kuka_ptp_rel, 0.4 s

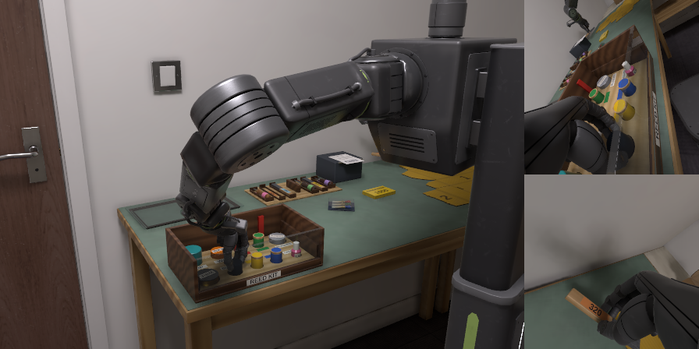R joints 83 64 -116 65 59 -61 104, 501 -608 52, 0 0 -100, 11 -99 0, 9, tips 13 28 104, 20 49 106, 5 50 105, -9 35 47, -18 35 43. L joints 85 97 -126 120 111 -32 -71, 296 327 39, 0 0 -100, -37 93 0, 24, tips 13 -21 104, 20 -58 105, 5 -58 105, -9 -35 47, -19 -35 42. Torso joints 769. Base. Camera -348 876 500, 68 -67 -31, -70 -71 0

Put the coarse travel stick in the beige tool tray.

R: PTP_REL {A1 0.01, A2 0.03, A3 0.00, A4 0.05, A5 -0.02, A6 0.00, A7 0.02}
R: GRIP(0.0)
L: PTP_REL {A1 -0.87, A2 -1.45, A3 -1.20, A4 -1.11, A5 1.28, A6 2.10, A7 -1.71}
L: GRIP(9.4)
